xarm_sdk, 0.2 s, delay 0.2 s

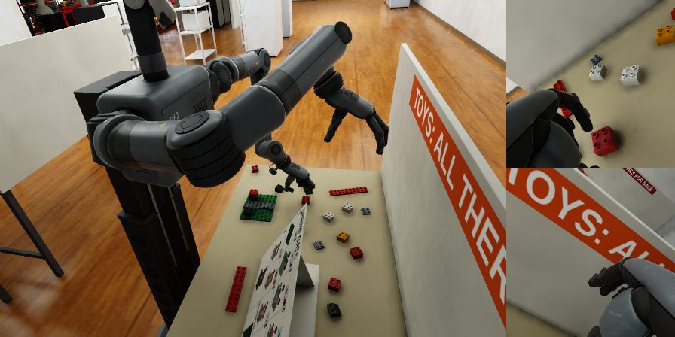R 537 51 1238, 0 0 -100, 100 0 0, 96, tips 17 -13 122, 29 106 123, 6 107 125, -18 107 121. L 321 355 811, -1 -1 -100, -95 -32 1, 26, tips 17 -17 108, 27 -75 109, 6 -44 74, -13 -40 66. Base. Camera 590 -631 1606, -36 76 -55, 92 37 -9
right.set_servo_cartesian([537.4, 50.6, 1238.1, -180.0, 0.0, 90.0])
right.set_gripper_position(850)
right.move_thumb(16.8, -12.7, 121.9)
right.move_index(29.1, 106.0, 123.5)
right.move_middle(5.6, 107.0, 124.6)
right.move_ring(-18.0, 106.8, 121.1)
left.set_servo_cartesian([320.6, 355.0, 811.5, 179.5, -0.5, -71.1])
left.set_gripper_position(231)
left.move_thumb(17.1, -17.2, 107.6)
left.move_index(26.6, -75.4, 109.0)
left.move_middle(5.6, -44.2, 74.4)
left.move_ring(-13.1, -40.0, 66.3)
base.move(0.0, 0.0, 0.0)

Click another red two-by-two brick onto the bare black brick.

right.set_servo_cartesian([537.0, 50.3, 1238.3, -180.0, 0.0, 90.0])
left.set_servo_cartesian([328.8, 356.4, 801.7, 179.6, -0.5, -71.1])
left.set_gripper_position(234)
left.move_thumb(16.6, -16.9, 107.5)
left.move_index(27.0, -75.2, 109.5)
left.move_middle(5.6, -44.2, 74.5)
left.move_ring(-13.3, -40.3, 66.0)
